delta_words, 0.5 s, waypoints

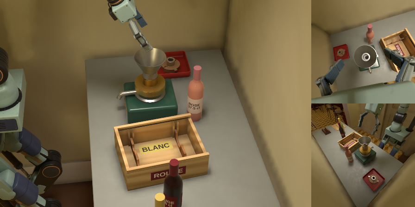R -24 1035 1474, 50 86 6, 13 -1 -99, 138. Base. Camera 1373, 0 67 74, 100 -1 0

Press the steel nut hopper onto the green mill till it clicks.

done
